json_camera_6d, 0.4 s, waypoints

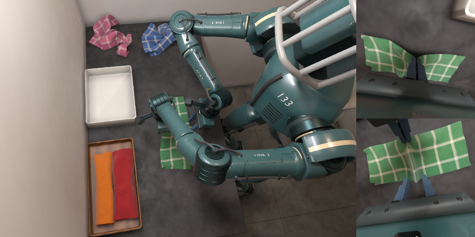R 54 25 1103, -44 43 79, -12 -90 42, 33. L -54 34 1091, 2 41 91, -11 -91 41, 2. Camera 1063, 6 -42 -91
{"right": {"position": [0.054, 0.025, 1.103], "rotation": [-0.890, -0.093, -0.446, -0.118, -0.898, 0.423], "gripper": 0.033}, "left": {"position": [-0.054, 0.034, 1.091], "rotation": [-0.994, 0.108, -0.024, -0.108, -0.906, 0.409], "gripper": 0.002}}

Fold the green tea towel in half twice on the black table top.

{"right": {"position": [0.047, 0.031, 1.113], "rotation": [-0.890, -0.094, -0.446, -0.118, -0.898, 0.424], "gripper": 0.030}, "left": {"position": [-0.054, 0.034, 1.090], "rotation": [-0.994, 0.108, -0.024, -0.109, -0.906, 0.409], "gripper": 0.000}}
